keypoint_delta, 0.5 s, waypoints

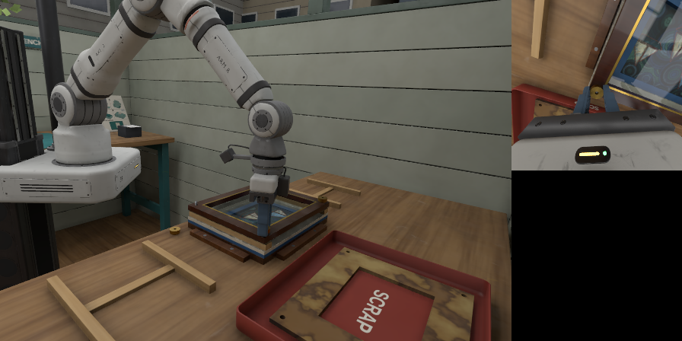R 33 272 566, 1 100 0, 21 0 98, 23. Base. Camera 351, 1 26 97, 100 -5 0

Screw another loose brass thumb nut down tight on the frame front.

R501500499557500512442500492 B500500500
